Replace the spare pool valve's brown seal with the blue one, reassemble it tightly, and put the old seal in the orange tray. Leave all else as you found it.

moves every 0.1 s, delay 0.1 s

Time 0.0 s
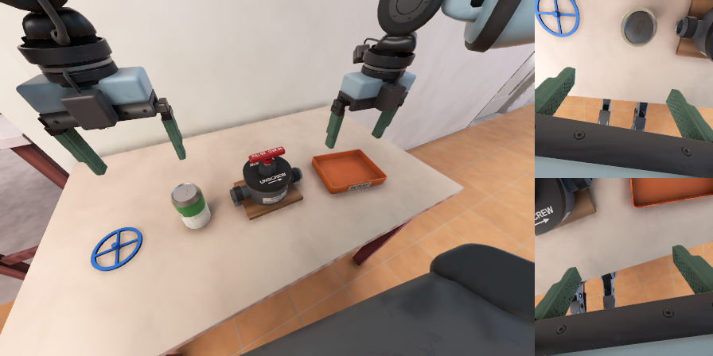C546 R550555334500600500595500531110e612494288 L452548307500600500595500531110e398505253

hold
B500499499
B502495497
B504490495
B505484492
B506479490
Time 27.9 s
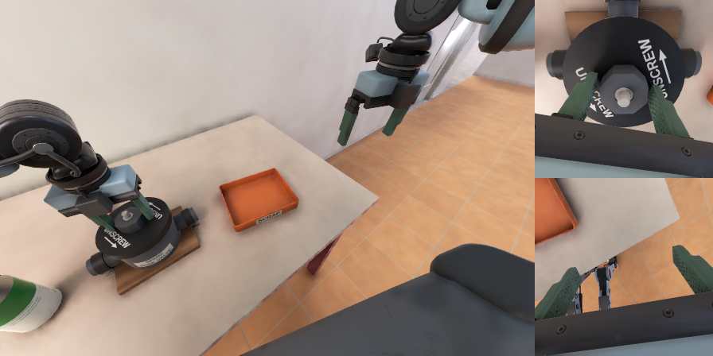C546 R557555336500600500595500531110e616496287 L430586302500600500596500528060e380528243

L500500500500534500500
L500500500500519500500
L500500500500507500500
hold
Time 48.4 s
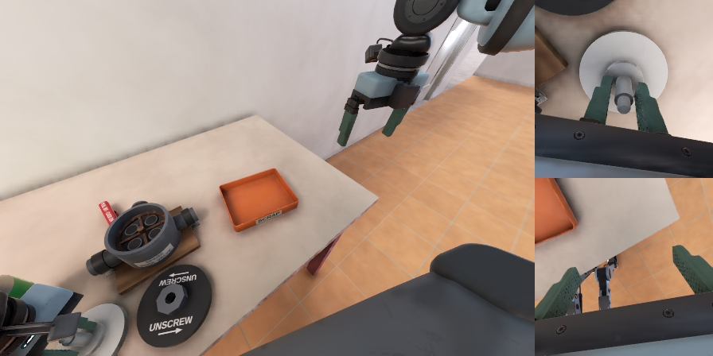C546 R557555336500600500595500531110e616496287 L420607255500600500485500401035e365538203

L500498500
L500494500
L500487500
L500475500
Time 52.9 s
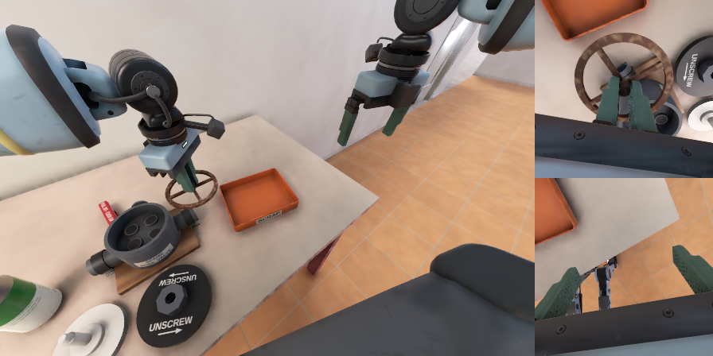C546 R557555336500600500595500531110e616496287 L466576321500600500486500401013e413518269

L545513524
L540521521
L534529519
L524534514
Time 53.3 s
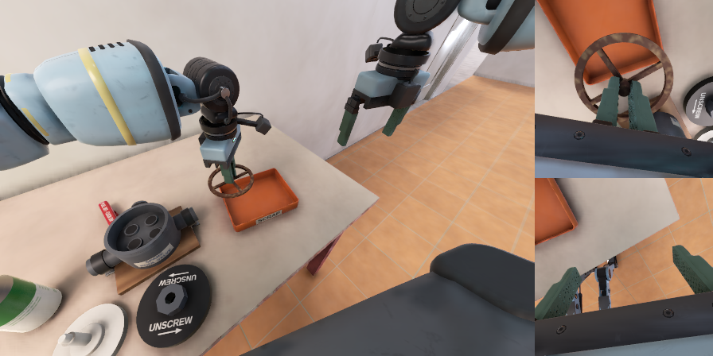C546 R557555336500600500595500531110e616496287 L483581330500600500486499401013e428522276

L515536508
L507529504
L502519501
L500510500
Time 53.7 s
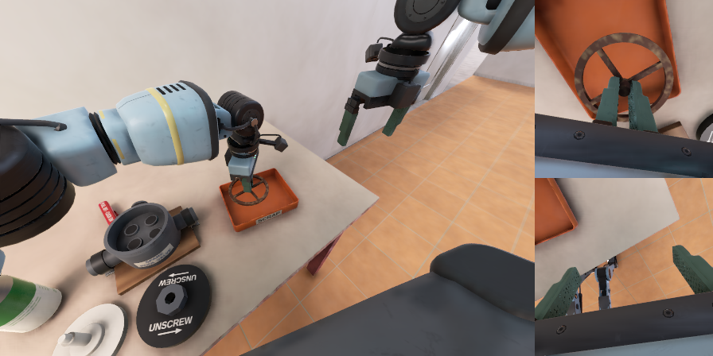C546 R557555336500600500595500531110e616496287 L490596334500600500486500401013e437531279

hold
hold
L500504500
L500509499
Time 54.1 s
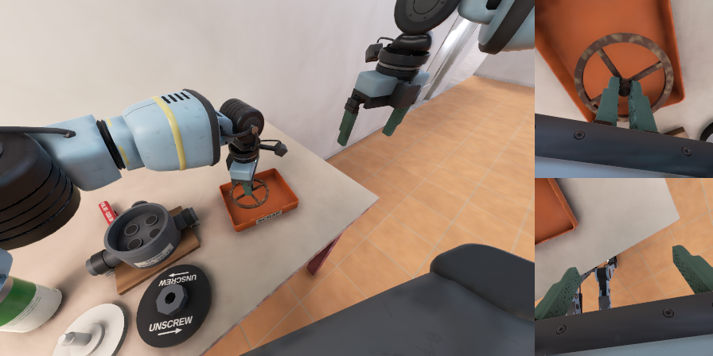C546 R557555336500600500595500531110e616496287 L491598334500600500486500401013e437533280

L500518499
L499524499
L499523499
L500517500
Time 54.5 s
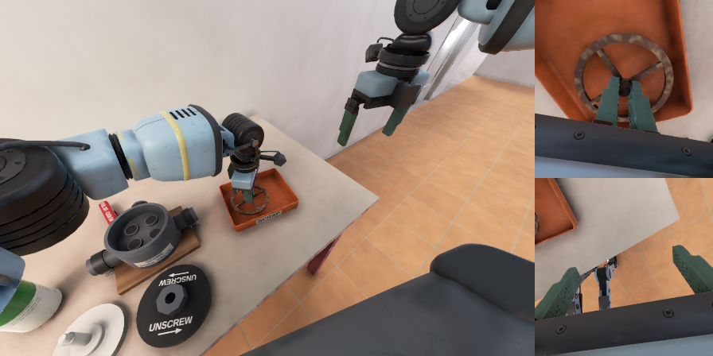C546 R557555336500600500595500531110e616496287 L490607334500600500486500401013e437537280

L501513500
L500509500
L499505500
hold
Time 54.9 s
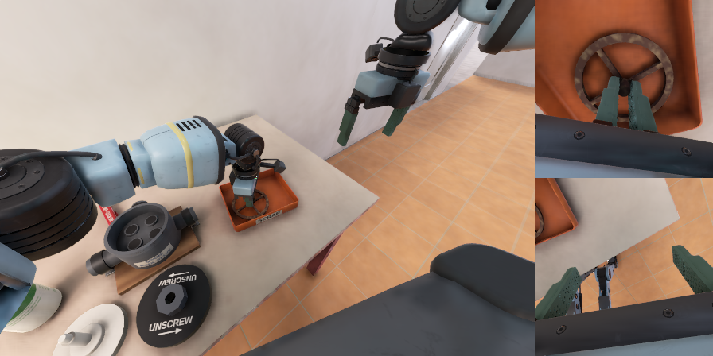C546 R557555336500600500595500531110e616496287 L490612334500600500486500401013e437540280

hold
hold
L500499500500500500531
L500497500
L500492500
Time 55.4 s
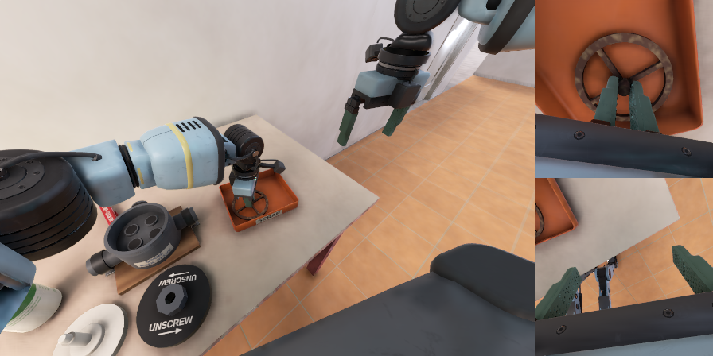C546 R557555336500600500595500531110e616496287 L490612334500600500486500401022e437540280

L500486500
L499473499
L496460497e493474497
L487455491
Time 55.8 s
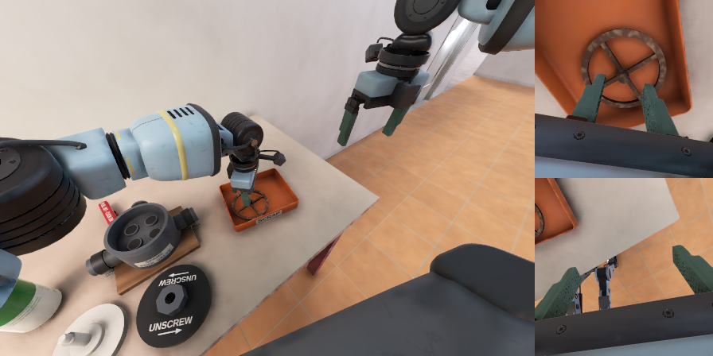C546 R557555336500600500595500531110e616496287 L490600333500600501486501401044e435533279

L476457485
L468465479
L462474475
L458482472499499500500
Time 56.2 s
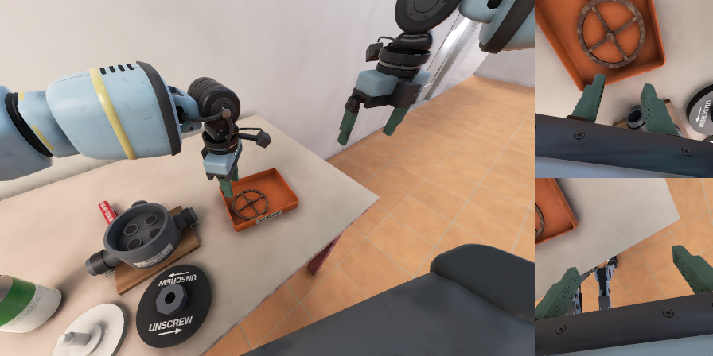C546 R557555336500600500595500531110e617496287 L479585326500600501486501401044e424524275

L456487471
L456492470
L456495470
L455498470e459498467
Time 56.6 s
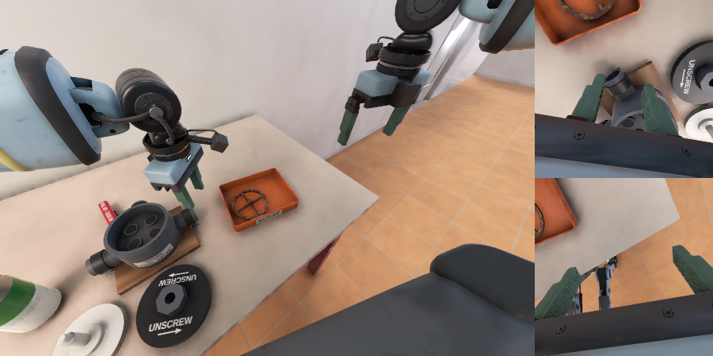C546 R557555336500600500595500531110e617496287 L459580313500600501487501401044e404519264

L455499470e462497464
L455500470
L456501470
L456500471
